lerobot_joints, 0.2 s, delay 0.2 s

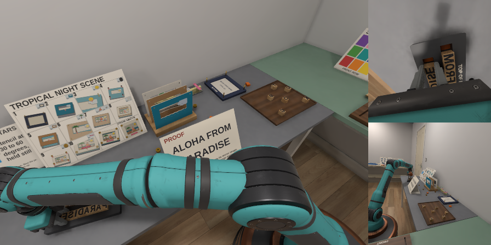R joints -50 30 72 0 78 161, 638 677 32, 0 0 -100, 93 -36 0, 24. Base. Camera 253 432 632, 57 -37 -73, -59 -80 -6
{"j1.pos": -49.6, "j2.pos": 30.3, "j3.pos": 71.6, "j4.pos": 0.0, "j5.pos": 77.7, "j6.pos": 160.7, "grip.pos": 22, "forward.pos": 0.0, "left.pos": 0.0, "turn_left.pos": 0.0}

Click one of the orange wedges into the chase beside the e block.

{"j1.pos": -49.6, "j2.pos": 30.3, "j3.pos": 71.6, "j4.pos": 0.0, "j5.pos": 77.8, "j6.pos": 160.8, "grip.pos": 35, "forward.pos": -0.1, "left.pos": 0.0, "turn_left.pos": 0.0}
